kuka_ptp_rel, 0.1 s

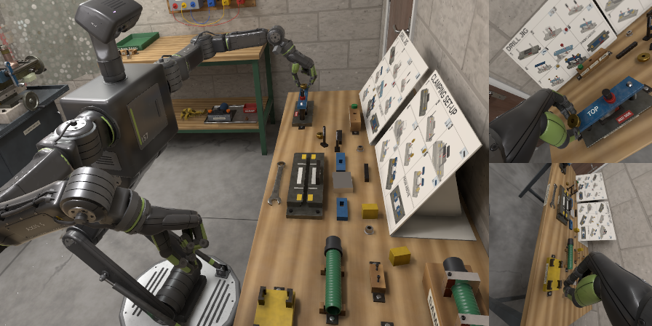R joints 83 86 -62 95 110 -74 -65, 452 -449 202, 35 -20 -91, 40 91 -4, 0, tips 14 37 123, 18 48 125, 6 44 68, -10 41 60, -22 40 55. L joints 93 95 -89 85 92 -58 -5, 422 604 103, -1 0 -100, -100 -10 1, 22, tips 14 -28 124, 23 -65 125, 6 -64 125, -10 -43 56, -22 -42 51. Torso joints 382. Base. Camera 748 -837 703, -34 77 -54, 94 33 -12

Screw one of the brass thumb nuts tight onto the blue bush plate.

L: PTP_REL {A1 -0.29, A2 -2.13, A3 0.17, A4 -5.57, A5 7.28, A6 -3.94, A7 -13.63}
L: GRIP(7.1)
L: SET_thumb({thumb_x -0.7, thumb_y 6.5, thumb_z 2.8})
L: SET_index({index_x 0.4, index_y -2.9, index_z 1.5})
L: SET_middle({middle_x 0.0, middle_y -2.5, middle_z 1.4})
